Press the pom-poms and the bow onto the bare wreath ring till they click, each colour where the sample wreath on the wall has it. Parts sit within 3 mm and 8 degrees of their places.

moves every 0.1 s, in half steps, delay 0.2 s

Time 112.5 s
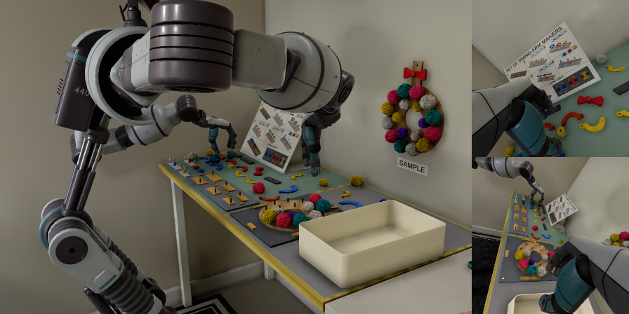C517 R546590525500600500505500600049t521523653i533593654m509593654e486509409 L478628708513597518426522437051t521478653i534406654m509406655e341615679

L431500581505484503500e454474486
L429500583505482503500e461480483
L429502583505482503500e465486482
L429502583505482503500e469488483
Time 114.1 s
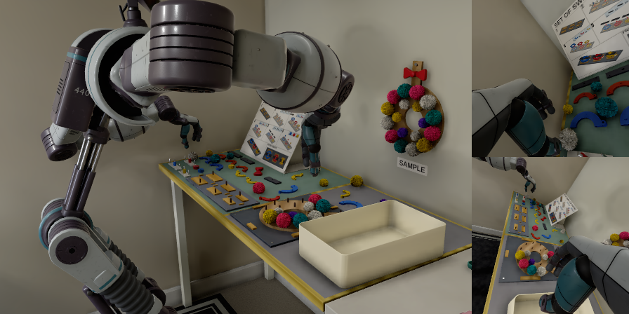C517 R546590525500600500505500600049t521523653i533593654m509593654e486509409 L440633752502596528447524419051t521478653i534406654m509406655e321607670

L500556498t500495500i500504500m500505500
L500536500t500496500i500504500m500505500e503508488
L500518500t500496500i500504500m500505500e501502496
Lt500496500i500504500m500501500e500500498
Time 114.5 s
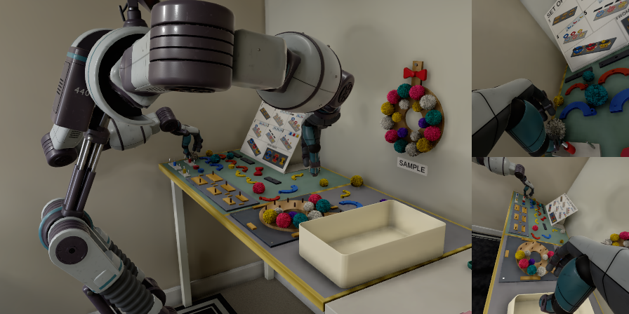C517 R546590525500600500505500600049t521523653i533593654m509593654e486509409 L440645752501596527447524418039t521471653i534411654m509412655e322611665

Lt501500500i500504500m500499500
Li500504500
Lt501496499i499501500m500502500
Lt501486497i499504499m500506498
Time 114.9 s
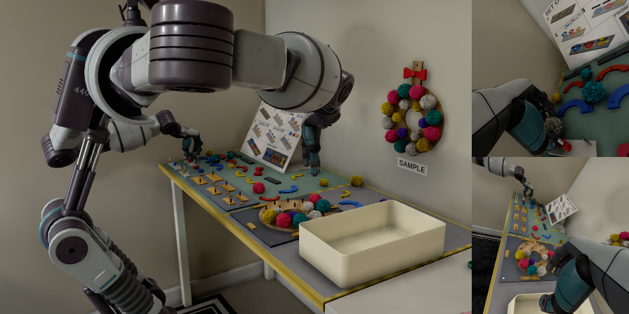C517 R546590525500600500505500600049t521523653i533593654m509593654e486509409 L440647752502596528447524419033t521468654i534416654m509414655e322611664

L500498500t502478494i499508498m499510497
L500482500t503476493i499510497m499511496
L502460498t502481495m500510497
L511436488t501486497i499507499m500508498
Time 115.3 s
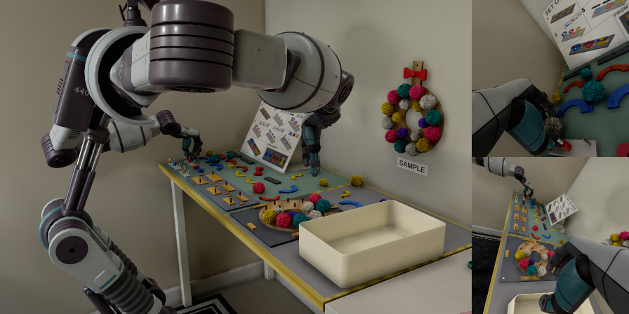C517 R546590525500600500505500600049t521523653i533593654m509593654e486509409 L440647752502596528447524419029t521465653i534417654m509415654e322611664

L521422472i499507499e506484530
L537428451t501485496i499507498e515492532
L552448432500502502500
L563474418t502483495i499507498m500508497
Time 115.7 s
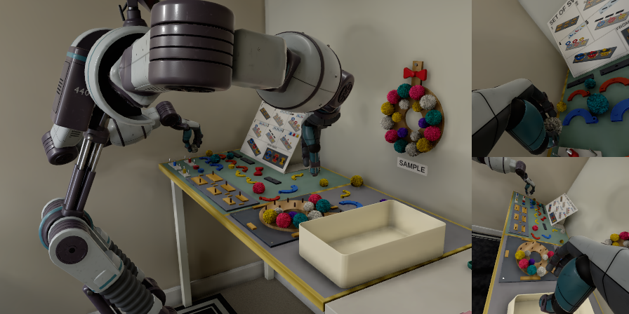C517 R546590525500600500505500600049t521523653i533593654m509593654e486509409 L442635749502596528447524419026t521464653i534418654m509417654e322609668

L568490413500502500500t502481494i499508498m500509497
L569498411500502500500t502480494i499509498m499510497
L567500410t502479494i499510497m499511496e558534508
L566502412498502500500
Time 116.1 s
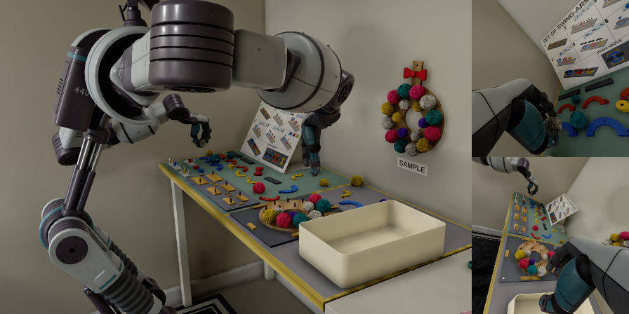C517 R546590525500600500505500600049t521523653i533593654m509593654e486509409 L455628733502596528446524419025t521463652i534419654m509417654e331613672

L568502413498504500500
L569502411
L569500411500502500500e584544492
L567500410500502500500e585542488
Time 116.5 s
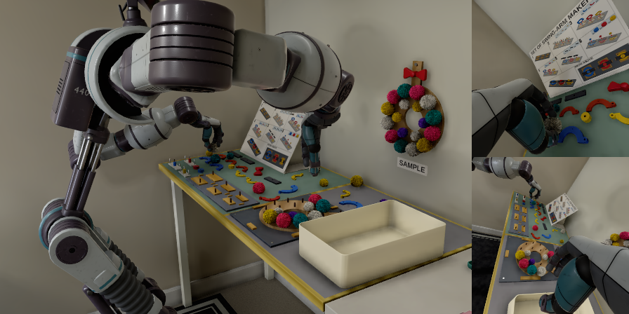C517 R546590525500600500505500600049t521523653i533593654m509593654e486509409 L469628713502596528445524420023t521462653i534420654m509418654e345621673

L563500409e587544478
L559502407498504500500e585544469
L556502404e584540463
L552500401e581534458
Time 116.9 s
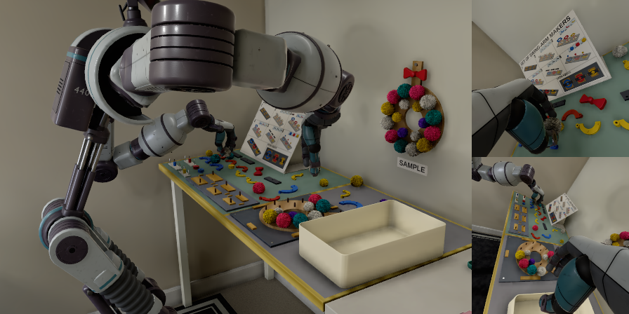C517 R546590525500600500505500600049t521523653i533593654m509593654e486509409 L484628694503596528444525421023t521462653i534420654m509419654e363631669

L549500398500502502500e580532454
L543502397500504502500e572530450
L537502396e564536422
L534500393498502500500e553544370
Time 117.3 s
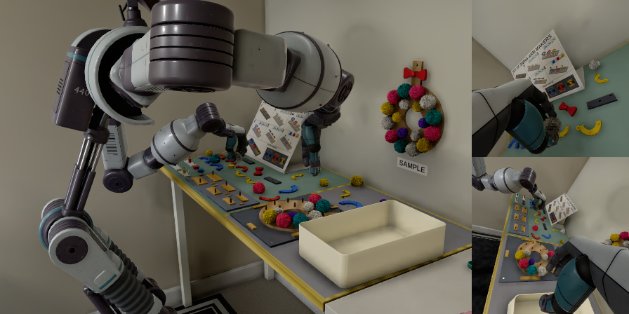C517 R546590525500600500505500600049t521523653i533593654m509593654e486509409 L495628673503596528443525422022t521462652i534420654m509419654e381639661

L530502390498502500500e545540358
L524502389
L522500392500502500500t502482495i499509498m500509497
L522500392500504500500t502480494i498510498m500510497
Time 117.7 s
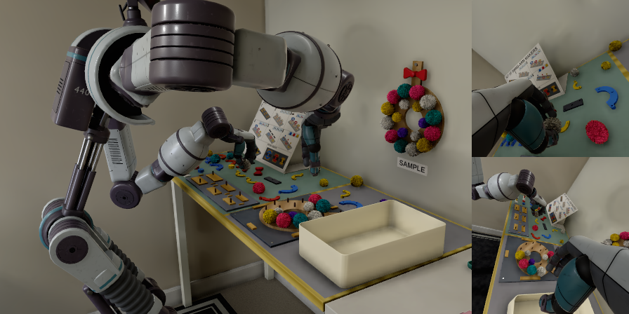C517 R546590525500600500505500600049t521523653i533593654m509593654e486509409 L503628650503596527441524423022t521462652i534420654m509419654e393647637

L520504392e536504440
L520502390t502479493m499511496e536502440
L520502390498502500500i499510497e532500429
L520500388498504500500e528498420
